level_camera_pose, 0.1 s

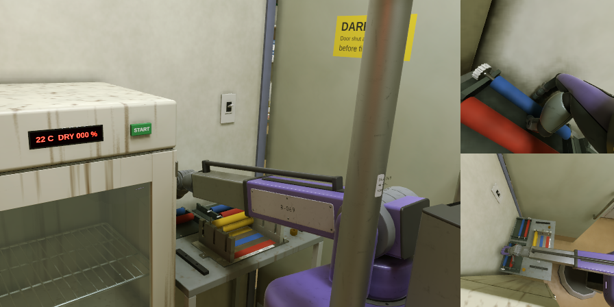R -231 625 1370, -11 98 14, -62 -18 76, 36, tips 15 22 122, 24 73 123, 6 73 123, -8 32 78, -18 33 70. Base. Camera 652, 1 26 96, 100 -5 0
R442656592489598514438482576036t500500500i500500500m500500500r500500500l500500500 B500500500

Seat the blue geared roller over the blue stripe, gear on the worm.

R442657592489598514438482576036i499501499m500500499
